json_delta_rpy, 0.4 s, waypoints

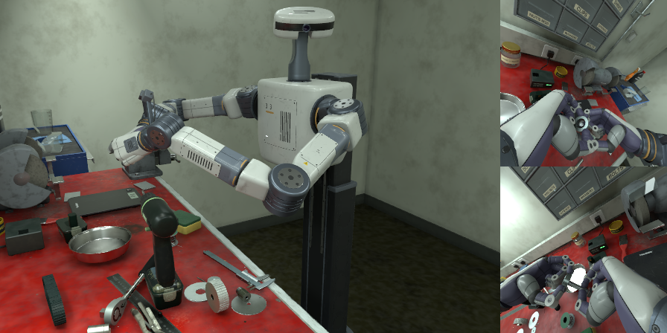R 566 -125 193, 21 90 -39, 92 -32 -24, 0, tips 18 34 106, 19 53 108, 6 45 63, -10 43 56, -22 42 51. L 576 -122 225, -39 -83 -39, -92 34 20, 15, tips 16 -25 108, 17 -63 109, 6 -45 63, -10 -43 56, -22 -42 51. Base. Camera 987 1014 526, -56 -77 -30, -81 59 -1

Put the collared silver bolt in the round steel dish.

{"right": {"position": {"x": 0.0, "y": -0.1, "z": 0.1}, "thumb": {"thumb_x": -0.8, "thumb_y": 6.2, "thumb_z": -3.2}, "index": {"index_x": 2.8, "index_y": -12.9, "index_z": -10.0}, "middle": {"middle_x": 0.0, "middle_y": 0.1, "middle_z": 0.0}, "ring": {"ring_x": -0.1, "ring_y": 0.3, "ring_z": -0.2}, "little": {"little_x": 0.7, "little_y": -0.8, "little_z": 0.4}}, "left": {"position": {"x": -7.0, "y": -11.1, "z": -13.1}, "grip": 0.00, "thumb": {"thumb_x": -1.6, "thumb_y": -5.0, "thumb_z": -2.9}, "index": {"index_x": 3.1, "index_y": 16.0, "index_z": -10.0}, "middle": {"middle_x": 0.0, "middle_y": -0.1, "middle_z": 0.0}, "ring": {"ring_x": -0.1, "ring_y": -0.3, "ring_z": -0.1}, "little": {"little_x": 0.6, "little_y": 0.5, "little_z": 0.0}}}
